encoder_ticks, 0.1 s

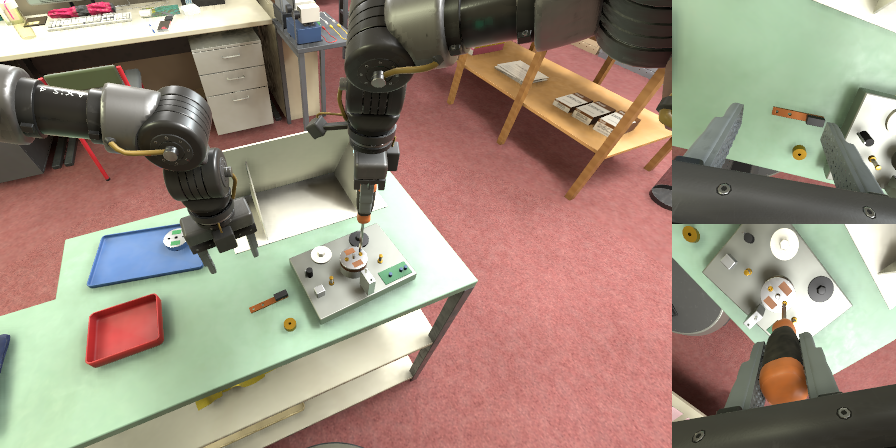R joints 117 0 -120 86 -61 29 -93, 545 -35 238, 0 0 -100, 100 0 0, 29. L joints 102 29 -114 112 -69 3 20, 483 212 132, 0 0 -100, 49 -87 0, 72. Torso joints 716. Base. Camera 128 2 649, 66 2 -76, 3 -100 0
3376,2044,677,3027,1354,2376,986,29,3207,2382,746,3318,1265,2084,2274,72,716,0,0,2048

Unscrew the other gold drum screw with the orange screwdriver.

3349,2056,726,3015,1295,2349,1294,0,3207,2382,746,3318,1265,2083,2274,72,716,0,0,2048
